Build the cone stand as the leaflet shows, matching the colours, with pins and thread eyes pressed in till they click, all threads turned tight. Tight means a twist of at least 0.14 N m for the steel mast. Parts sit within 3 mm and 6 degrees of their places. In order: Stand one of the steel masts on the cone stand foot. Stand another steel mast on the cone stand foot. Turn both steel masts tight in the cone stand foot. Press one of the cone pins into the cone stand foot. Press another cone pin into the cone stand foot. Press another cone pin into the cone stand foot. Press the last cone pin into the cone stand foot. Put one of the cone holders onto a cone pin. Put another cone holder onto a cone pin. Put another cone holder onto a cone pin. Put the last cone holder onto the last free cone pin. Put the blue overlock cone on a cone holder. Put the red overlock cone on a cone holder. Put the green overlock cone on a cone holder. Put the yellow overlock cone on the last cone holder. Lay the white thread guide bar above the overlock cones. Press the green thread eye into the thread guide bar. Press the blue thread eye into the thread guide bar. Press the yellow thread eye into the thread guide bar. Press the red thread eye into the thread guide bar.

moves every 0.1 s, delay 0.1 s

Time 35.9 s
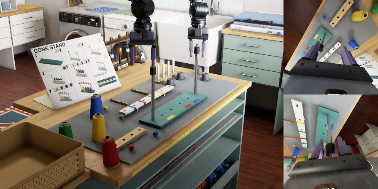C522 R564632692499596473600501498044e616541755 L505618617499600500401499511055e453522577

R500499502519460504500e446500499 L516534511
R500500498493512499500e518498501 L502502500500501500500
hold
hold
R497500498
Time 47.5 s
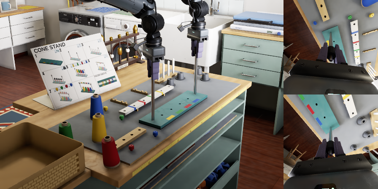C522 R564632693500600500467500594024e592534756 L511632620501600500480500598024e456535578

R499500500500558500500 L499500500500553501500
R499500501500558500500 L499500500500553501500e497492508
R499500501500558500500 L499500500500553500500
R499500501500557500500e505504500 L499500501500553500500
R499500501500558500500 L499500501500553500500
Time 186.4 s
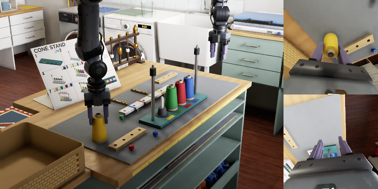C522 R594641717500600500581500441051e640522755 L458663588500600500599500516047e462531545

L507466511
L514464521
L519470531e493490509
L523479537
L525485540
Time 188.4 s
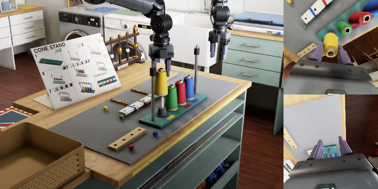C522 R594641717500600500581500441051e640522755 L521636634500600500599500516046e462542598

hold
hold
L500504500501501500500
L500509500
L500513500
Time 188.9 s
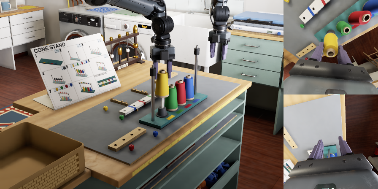C522 R594641717500600500581500441051e640522755 L521639634500600500599500515046e462543597

L500516500
L500522500
L500527500
L500529500e507512499
L500528500e506511500
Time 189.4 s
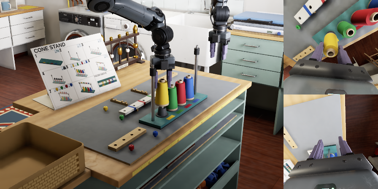C522 R594641717500600500581500441051e640522755 L521650634500600500599500515046e465549596

L500523500e506509500
L501517500500500500515
L500508501
L500502500
L500502499
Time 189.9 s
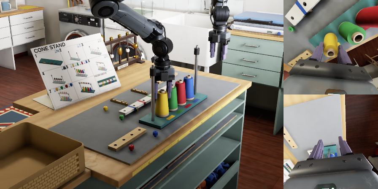C522 R594641717500600500581500441051e640522755 L521659634500600500599500515047e467552596

hold
hold
hold
hold
L500488500
L499475502
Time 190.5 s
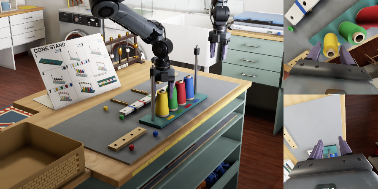C522 R594641717500600500581500441051e640522755 L521656634500600500599500515061e467552596

L496465509500504500500
L494464518500509500500
L491480530500516500500
L488501540500521500500
L487515545500522500500
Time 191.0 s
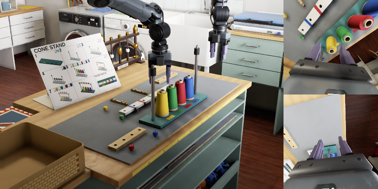C522 R594641717500600500581500441051e640522755 L516647649500600501599500489061e465544605

L487521544500522500500
L487523542500522500500
L486524542500522500500
L487526541500521500500
L489526537500519500500
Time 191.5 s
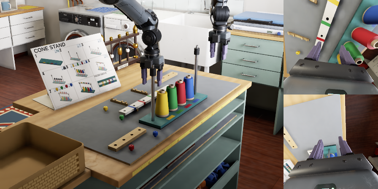C522 R594641717500600500581500441051e640522755 L510659671500600500588499453061e475545622

L492525526501513500500
L495521515501508500500
L497512505
L499503502
L499500500
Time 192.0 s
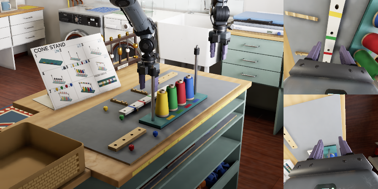C522 R594641717500600500581500441051e640522755 L507667679501600500581499441061e483549628

hold
L500501500
L500507500
L500514500
L500520500500500501500
L499524500
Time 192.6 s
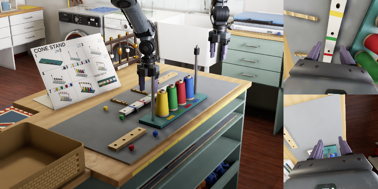C522 R594641717500600500581500441051e640522755 L507673679500600500581500441061e486552629

L499521500
L499515500e510513497
L499508500e505510496
hold
hold
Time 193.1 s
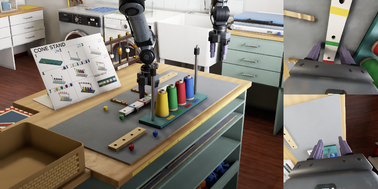C522 R594641717500600500581500441051e640523755 L507680678500600500581500441061e491558629

L500499500500500500470
L500500500
hold
hold
hold
hold
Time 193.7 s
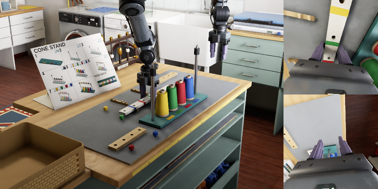C522 R594641717500600500581500441051e640523755 L507680679500600500581500441038e491558629

hold
hold
L500486500
L500471500500500500490
L499458500
L501450500500499500500
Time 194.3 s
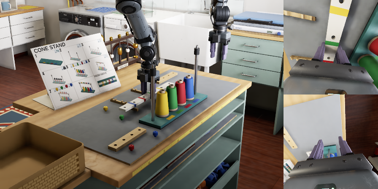C522 R594641717500600500581500441051e640522755 L507669678500600500581500441038e483551627

L502446500500494500500
L505447500500488499500
L511453499499477499500
L517460498499465500500
L520471497500460500500
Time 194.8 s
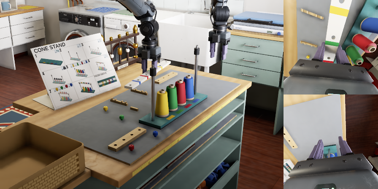C522 R594641717500600500581500441051e640522755 L511642678500600500596500473037e474541624

L520480497500459500500e502498504
L520484498500458500500e502487512
L520484499500458500500e502481516
L519485497500457499500e502480515
L518484495500458499500e502481513
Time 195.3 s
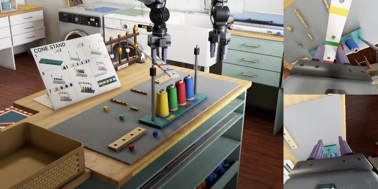C522 R594641717500600500581500441051e640522755 L522633676500600501586500551037e475535629

L516484493500458500500e502481512
L515484490499458500500e501482510
L513484488499458500500e499482507
L512484486500458500500e499484505
L510484484500458500500e498481504
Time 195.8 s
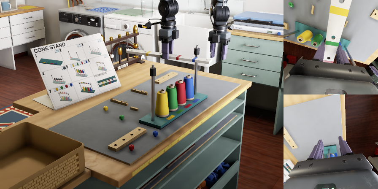C522 R594641717500600500581500441051e640522755 L530625671499600500530500595037e475526633

L509484483500458499500e498481503
L508484482500458499500e498479503
L509484482499458499500e499485502
L509485483499458500500e501485504
L508489484500460500500e501488503
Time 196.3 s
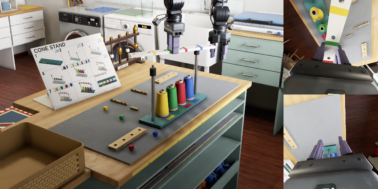C522 R594641717500600500581500441051e640522755 L535615661500600500444500583037e474516635

L507499487500469500500
L505506491500479500500
L503506495500489500500
hold
hold
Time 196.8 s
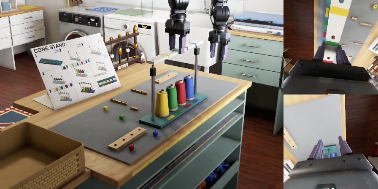C522 R594641717500600500581500441051e640522755 L537616656499600500419499559037e474518635

hold
hold
L500501501
L499503501500500499500
L500506500
L500507500
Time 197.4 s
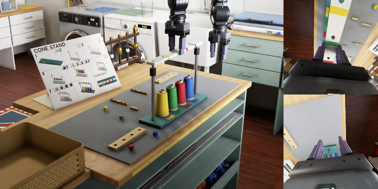C522 R594641717500600500581500441051e640523755 L537618656500600500419500559037e474519634

L500507501
L500507500
L500506500
L500504500
hold
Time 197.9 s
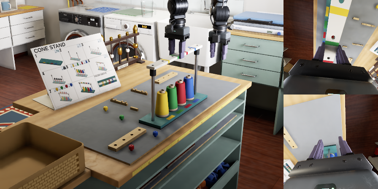C522 R594641717500600500581500441051e640523755 L537622657500600500419500559037e475522634

hold
L500501500500500500523
hold
hold
hold
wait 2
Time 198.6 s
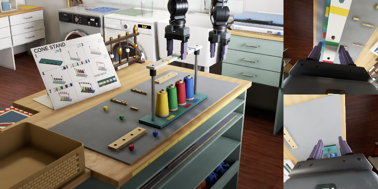C522 R594641717500600500581500441051e640523755 L537622657500600500419500559060e475522634

L500498500
L499487500
L496476500500500500478e495480499
L483472501
L469476502
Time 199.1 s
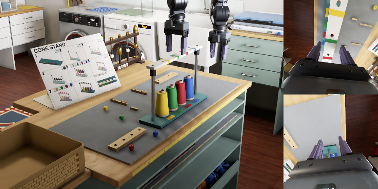C522 R594641717500600500581500441051e640522755 L534613657500600500419500559060e472515632

L458492500
L454508496
L454516489
L454518483e479500459
L457518476
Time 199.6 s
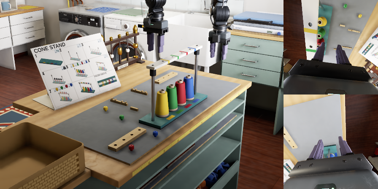C522 R594641717500600500581500441051e640522755 L510616653500600500419501559038e459512613

L459517473
L461518472
L461518472
L463522472
L466528475e497516460
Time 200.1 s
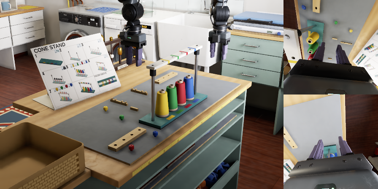C522 R594641717500600500581500441051e640522755 L487627638500600500419500559038e453515588

L473536480
L480543485e504529482
L489548492e507535491
L496550496
L500550500
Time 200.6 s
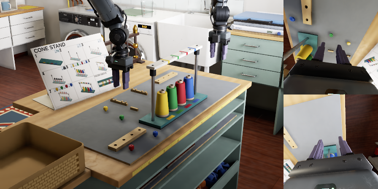C522 R594641717500600500581500441051e640522755 L478651631501600499419501559038e455531580

L500549501
L501540500
L500528500
L499515500
hold
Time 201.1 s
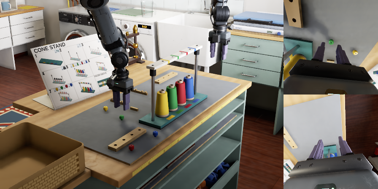C522 R594641717500600500581500441051e640522755 L478670631500600500419500559038e460543585

hold
L500499500
L500501500
L500510500
L500519501
L500522501
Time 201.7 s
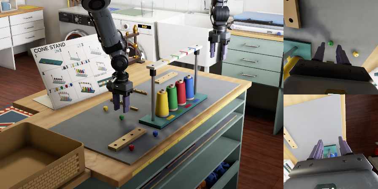C522 R594641717500600500581500441051e640522755 L478674631500600500419501559038e462546586

L499519501
L499512500
L500504500
hold
L499499500500500501462
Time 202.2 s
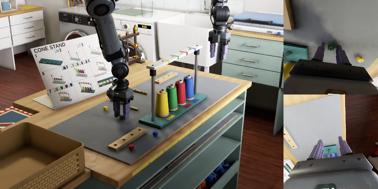C522 R594641717500600500581500441051e640522755 L478680631500600500419500559038e464550588

hold
hold
hold
hold
hold
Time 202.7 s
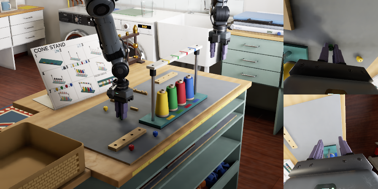C522 R594641717500600500581500441051e640522755 L478680631500600500419500559018e464550588

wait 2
L500487500
L500472499
L499459499
L500452500500500499500e485470486
L500448501e486468487
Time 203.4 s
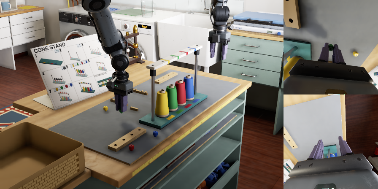C522 R594641717500600500581500441051e640522755 L478663631500600500419499559018e458540582

L502447501e488469488
L507448504e491472493
L514450509e493475500
L522456515e496482512
L530463519e498488523
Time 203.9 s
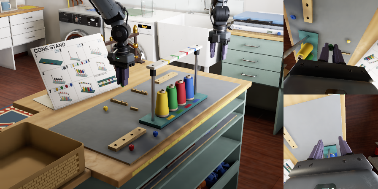C522 R594641717500600500581500441051e640522755 L482638634500600500419500559018e454525580

L536470523e501494533
L539475526e504496541
L541477526e507496545
L542477524e509495545
L544477519e512486549
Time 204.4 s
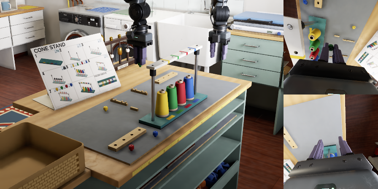C522 R594641717500600500581500441051e640522755 L503622646500600500419500559018e456522602

L546477513e515475552
L547479504e518476548
L546483497e521481543
L536495494e519487534
L523506495e516500522
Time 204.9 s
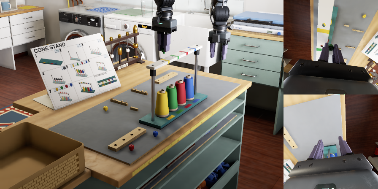C522 R594641717500600500581500441051e640523755 L529612649500600500419500559018e467511627

L511506498e507505509
Le502502502
hold
hold
L500503500
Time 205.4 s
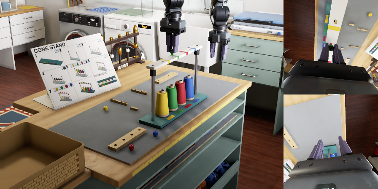C522 R594641717500600500581500441051e640522755 L532613649500600500419500559018e469512629

L500506500
L499508500
L499508501
L499507501
L500505500500500500510
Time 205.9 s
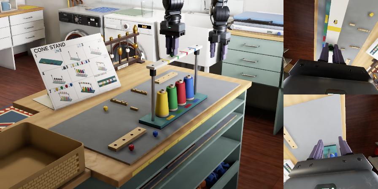C522 R594641717500600500581500441051e640522755 L531617649500600500419500559018e469515629

L500503500
hold
hold
L500499500
L500492500
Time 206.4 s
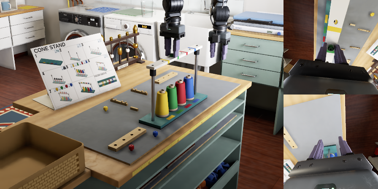C522 R594641717500600500581500441051e640522755 L531618649500600500419500559028e469516629

L500487500
L500490500
hold
hold
L500500500500500500472
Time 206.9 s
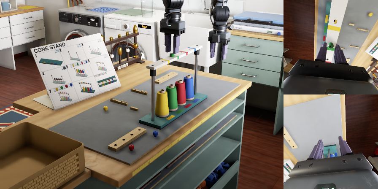C522 R594641717500600500581500441051e640522755 L532614649500600500419500559028e469513629

hold
hold
hold
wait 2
L500501500
L500504500
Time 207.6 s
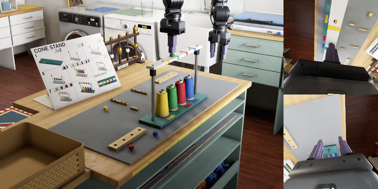C522 R594641717500600500581500441051e640522755 L531614649500600500419500559000e469513629

L500508500
L500511500
L500514500
L500515500
L500514500
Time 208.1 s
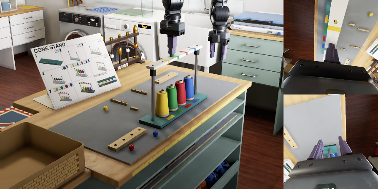C522 R594641717500600500581500441051e640522755 L531615649500600500419500559000e469514629

L500509500
L500504500
L500503500
hold
hold
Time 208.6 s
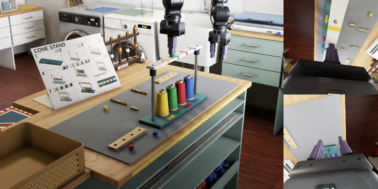C522 R594641717500600500581500441051e640522755 L531615649500600500419500559000e469514629

hold
L500491499
L502481495500500500538
L505486481e498490499
L509500468e501502500
L511517463
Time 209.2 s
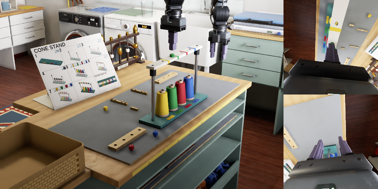C522 R594641717500600500581500441051e640522755 L534611641500600500419500559000e468512628

L511529463
L510534464
L509535465
L505536466e498542478
L500537467e491550453
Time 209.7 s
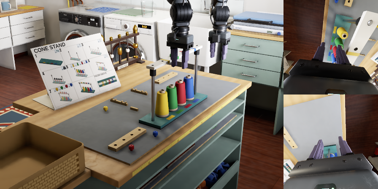C522 R594641717500600500581500441051e640522755 L538627623500600500419500559038e469532623

L493537468e486548429
L487538469e485538413
L479537472e489522408
L474536475e495509412
L471535478501500500500e502502420
